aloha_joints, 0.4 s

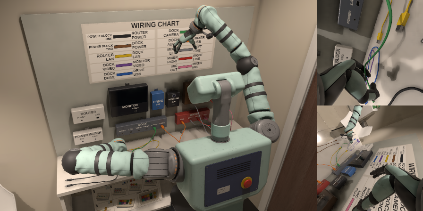R joints 141 44 -68 49 144 -117 -1, 534 -81 606, 44 -29 -85, 27 94 -19, 81, tips 13 -10 103, 18 89 104, 3 90 105. L joints 58 82 -73 119 50 -82 88, 491 390 39, 0 45 -89, -100 -1 -1, 10, tips 14 -23 91, 14 -55 92, 5 -37 62. Torso joints 204. Base. Camera -505 451 921, 82 -31 -48, -35 -94 1
[1.016, 1.437, -1.274, 2.069, 0.874, -1.435, 1.530, 0.12, 0.014, -0.023, 0.091, 0.014, -0.055, 0.092, 0.005, -0.037, 0.062, 2.461, 0.761, -1.190, 0.863, 2.519, -2.034, -0.020, 1.00, 0.013, -0.010, 0.103, 0.018, 0.089, 0.104, 0.003, 0.090, 0.105, 0.204, 0.000, 0.000, 0.000]

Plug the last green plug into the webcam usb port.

[0.990, 1.494, -1.296, 2.021, 0.796, -1.397, 1.509, 0.13, 0.014, -0.023, 0.091, 0.015, -0.055, 0.092, 0.005, -0.037, 0.062, 2.463, 0.761, -1.190, 0.861, 2.520, -2.036, -0.020, 1.00, 0.013, -0.010, 0.103, 0.018, 0.089, 0.104, 0.003, 0.090, 0.105, 0.204, 0.000, 0.000, 0.000]
